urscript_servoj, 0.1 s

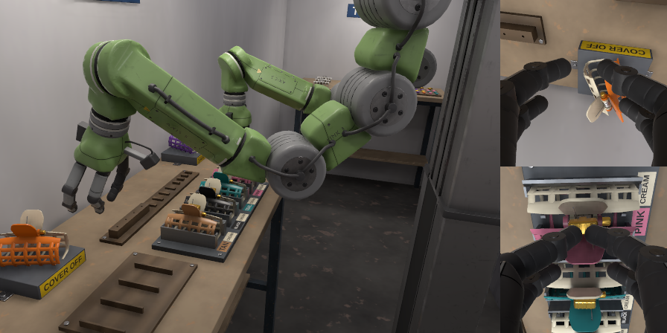R joints -11 -28 71 68 122 145 -47, 436 -130 959, 0 0 -100, -100 0 0, 1, tips 18 -8 147, 18 9 147, -18 29 147, -18 -29 147. L joints 25 6 33 88 142 142 20, 547 332 1019, 35 -16 -92, 0 98 -17, 20, tips 19 18 147, 18 -18 147, -18 -40 147, -18 41 147. Torso joints 793. Base. Camera 127 899 1333, 23 -91 -35, -96 -26 4
servoj([-0.1885, -0.4849, 1.2474, 1.1812, 2.1283, 2.5329, -0.8243]) # right
rq_move(252) # right
set_thumb([0.018, -0.008, 0.147]) # right
set_index([0.018, 0.009, 0.147]) # right
set_middle([-0.018, 0.029, 0.147]) # right
set_ring([-0.018, -0.029, 0.147]) # right
servoj([0.4318, 0.0963, 0.5702, 1.5357, 2.4859, 2.4846, 0.3525]) # left
rq_move(214) # left
set_thumb([0.019, 0.018, 0.147]) # left
set_index([0.018, -0.018, 0.147]) # left
set_middle([-0.018, -0.040, 0.147]) # left
set_ring([-0.018, 0.041, 0.147]) # left
set_torso([0.793])
set_base([0.000, 0.000, 0.0000])

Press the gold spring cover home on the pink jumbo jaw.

rq_move(254) # right
set_index([0.018, 0.008, 0.147]) # right
set_middle([-0.018, -0.041, 0.147]) # left
set_base([0.000, 0.000, 0.0001])
